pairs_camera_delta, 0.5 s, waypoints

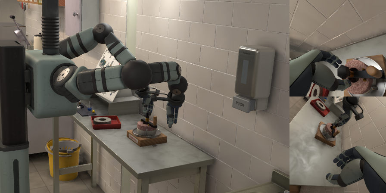R 99 104 1506, -5 97 25, 3 -25 97, 30, tips 12 18 104, 18 60 106, 3 61 105, -10 61 102. L 12 73 1771, -5 97 24, -33 21 -92, 42, tips 12 -12 105, 20 -66 105, 6 -67 105, -8 -34 56. Base. Camera 1394, 5 -97 -25

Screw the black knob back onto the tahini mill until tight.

R: position x=+1 y=+0 z=-1 rotation rx=+0.1 ry=+0.0 rz=+0.1 grip=-1 thumb thumb_x=+0 thumb_y=+0 thumb_z=+0 index index_x=+0 index_y=+0 index_z=+0 middle middle_x=+0 middle_y=+0 middle_z=+0 ring ring_x=+0 ring_y=+0 ring_z=+0 | L: position x=+1 y=+0 z=-1 rotation rx=+0.1 ry=+0.2 rz=+0.1 grip=-16 thumb thumb_x=+1 thumb_y=-8 thumb_z=+0 index index_x=+0 index_y=+10 index_z=+1 middle middle_x=+0 middle_y=+9 middle_z=+0 ring ring_x=+0 ring_y=+0 ring_z=-1 | base forward=+0 left=+0 turn_left=+0.0
